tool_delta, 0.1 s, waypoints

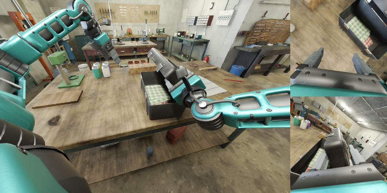R 122 175 364, -12 0 99, 72 -69 9, 64. L -178 155 535, 29 91 31, 74 0 -68, 93. Camera 438, 0 61 79, 100 0 0

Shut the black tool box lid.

R501450500500500466499 L500500500499500501500
